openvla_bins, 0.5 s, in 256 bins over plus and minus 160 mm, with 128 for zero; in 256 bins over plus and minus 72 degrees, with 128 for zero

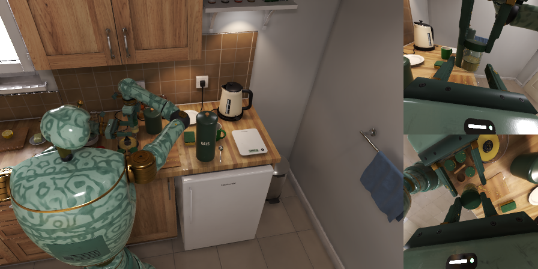R -348 -65 1469, -3 74 67, 15 -66 74, 43. L -369 -30 1499, 100 0 2, 2 66 -75, 70. Base. Camera 1215, 2 -74 -67

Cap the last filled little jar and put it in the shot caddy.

128 128 128 128 128 128 77 150 128 128 128 128 128 163 128 128 128
